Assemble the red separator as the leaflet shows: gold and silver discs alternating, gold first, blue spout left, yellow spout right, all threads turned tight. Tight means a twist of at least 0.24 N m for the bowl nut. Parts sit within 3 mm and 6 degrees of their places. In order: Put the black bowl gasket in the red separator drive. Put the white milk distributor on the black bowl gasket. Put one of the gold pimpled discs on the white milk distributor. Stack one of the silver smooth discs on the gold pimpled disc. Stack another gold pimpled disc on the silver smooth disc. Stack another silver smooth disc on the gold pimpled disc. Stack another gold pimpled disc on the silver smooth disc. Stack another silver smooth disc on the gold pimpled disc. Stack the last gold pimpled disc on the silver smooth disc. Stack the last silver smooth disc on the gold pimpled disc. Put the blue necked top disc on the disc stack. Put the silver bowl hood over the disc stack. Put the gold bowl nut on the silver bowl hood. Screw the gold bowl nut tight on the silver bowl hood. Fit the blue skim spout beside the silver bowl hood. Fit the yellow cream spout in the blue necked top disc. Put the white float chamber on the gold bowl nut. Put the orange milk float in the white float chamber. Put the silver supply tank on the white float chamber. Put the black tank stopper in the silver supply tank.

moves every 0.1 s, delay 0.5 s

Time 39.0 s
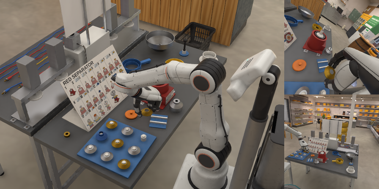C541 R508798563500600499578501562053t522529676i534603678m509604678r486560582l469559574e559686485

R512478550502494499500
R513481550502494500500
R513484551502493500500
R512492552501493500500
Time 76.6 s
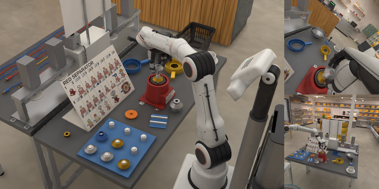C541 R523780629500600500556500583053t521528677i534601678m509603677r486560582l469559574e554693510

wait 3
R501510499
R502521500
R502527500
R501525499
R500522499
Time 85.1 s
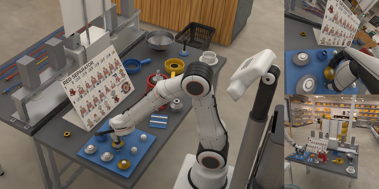C541 R472827535500600500481500598055t521527677i533602679m509605678r486557594l470555584e550688482

Rr499501496l500501497
R500498500
R501489501r499501497l500501498
R502478503r500501497l500501498
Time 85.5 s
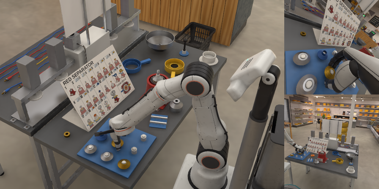C541 R472827535500600500481500598053t521529676i534603678m509605678r486557589l470556580e550688482

R507470512500503500500
R513468522500506500500
R518468531500507500500r500502499
R521471536500508499500
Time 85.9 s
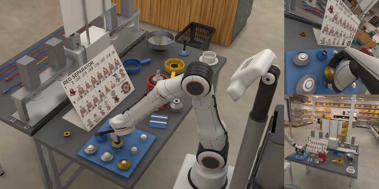C541 R472826535500600500481500598053t521529676i534602678m509605678r486558584l470557576e550688482

R522473539500510499500
R523474540500510500500
R523475541501510500500
R523477541501510499500
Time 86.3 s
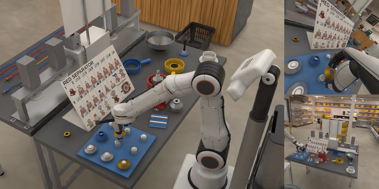C541 R476814541500600500487500599053t521529676i534602678m509605678r486559582l469558574e559686480

R523479541501510499500
R524479542501510499500
R524479542501511499500
R523479542501511499500
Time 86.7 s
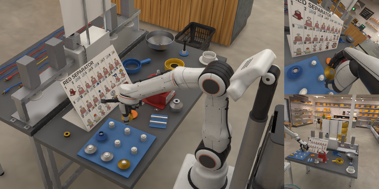C541 R485802558499600499501501600053t521529676i534602678m509605678r486560582l469558574e565685480

R523481542501510499500
R523481542502510499500
R524481542502511499500
R524482543501511499500
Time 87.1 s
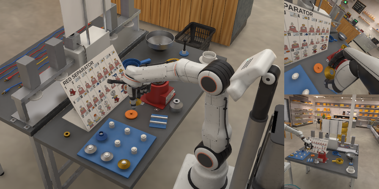C541 R495792576499600499516501599053t521529676i534602678m509605678r486560582l469558574e565685482

R524484543501511499500
R524486543501511499500
R524492544502510499500
R524499543502510499500
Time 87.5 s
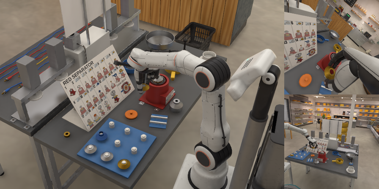C541 R505784595499600499531501595053t521529676i534602678m509605678r486560582l469558574e562686487

R520505535501509500500
R514508526501507500500
R508506513
R502502503
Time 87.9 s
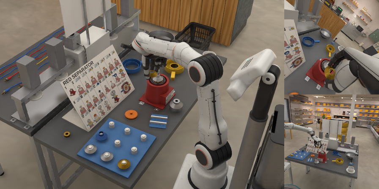C541 R515777614500600499546501589053t521529676i534602678m509605678r486560582l469558574e558688497

R500499499t502507499i499496499
hold
R500500499501500499500
hold
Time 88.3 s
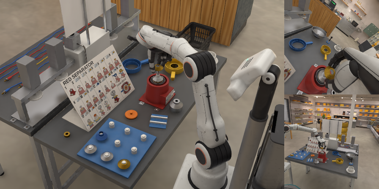C541 R523779628499600498556502583053t521529676i534602678m509605678r486560582l469558574e555693509

hold
hold
Rt500507499
hold
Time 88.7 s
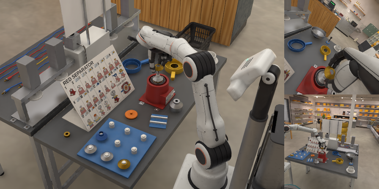C541 R523779629500600500556500583053t522529676i534602678m509604678r486560582l469558574e555693510

R500498498
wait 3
R501510499
R502521498
R501527499
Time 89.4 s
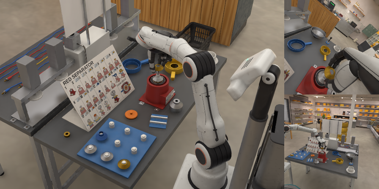C541 R523779628500600500556500583053t522529676i534602678m509604678r486560582l469558574e554693509

R501525499
R500522499t499506499
R500518499
R500513499
R501509499
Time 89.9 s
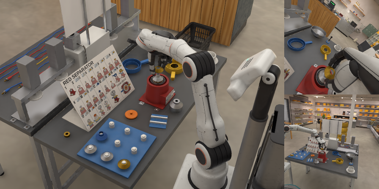C541 R523784628501600500556500583053t522529676i534602678m509604678r486560582l469558574e554694510

hold
hold
R500499499
hold
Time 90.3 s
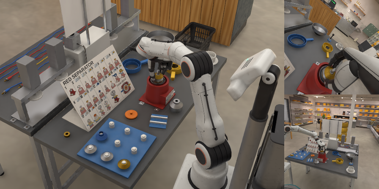C541 R523794628501600500556500583053t521529676i534602678m509604678r486560582l469558574e553695513

hold
Rt501503500i500498500m500498500
Rt501500500i500500501m500499500
Rt500499500i500501500m500501500
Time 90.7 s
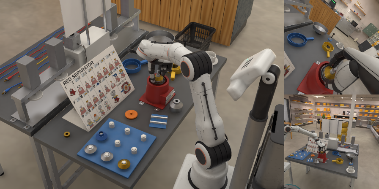C541 R523797628500600500556500583053t521529676i534602678m509604678r486560582l469558574e552695513

Rt500498500i500502500m500502500
Rt500498500i500502499m500503500
Rt500497500i500503500m500503500
Rt500497500i500505500m500503500r500499502l500499502
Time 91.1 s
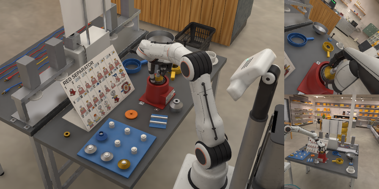C541 R523797628500600500556500583054t521528676i534602678m509605678r486560582l469558574e552695513

Rr500500505l500500504
Rr500498505l500499505
Rr500499503
Rr500500503l500499502
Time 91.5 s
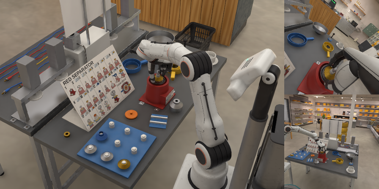C541 R523797628500600500556500583058t521526676i534604678m509607678r486560582l469558574e552695513

Rr500500503l500500502
R501491499l501500502
R501476499r499500503l501500502
R498462494500499501500r499500503l501500502
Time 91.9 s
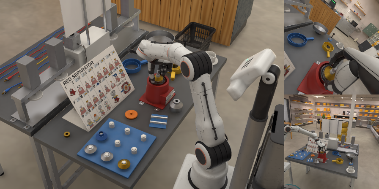C541 R523797628500600500556500583064t521524676i534609678m509609678r486559586l469557579e552695513

R493455485500497501500
R487461474500494500500r500499502l500499502
R481474464499491499500
R477489457499490499500r500499501
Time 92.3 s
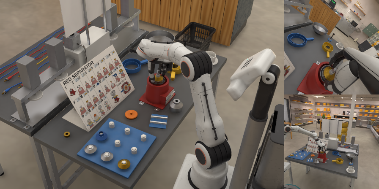C541 R523794628500600500556500583064t521524676i534609678m509609678r486558590l469557581e553695513

R475501454499490500500l501499501
R475509454499489500500
R475512454499489500500r500500501
R476514454499489501500
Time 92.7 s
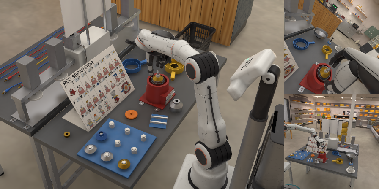C541 R519778621500600501550500586064t521524676i534609678m509610678r486558593l469556584e556691504

R476515455499489501500
R476515455499489501500
R476516455498489500500
R476517455498489500500
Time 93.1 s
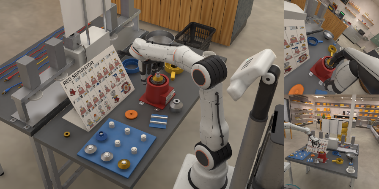C541 R508779601501600501536499593064t521524676i534609678m509610678r486557593l470555585e561687491

R475517456499489501500
R476517456499489501500
R475517455498489501500
R476518455498490501500
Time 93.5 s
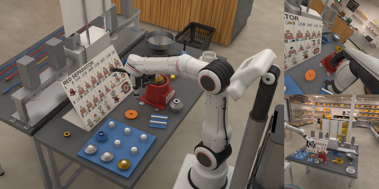C541 R498785581501600501520499598064t521524676i534609678m509610678r486557594l470555585e565685483

R476518455498489501500
R476519456499489500500
R476519456499489500500
R476520457498489501500
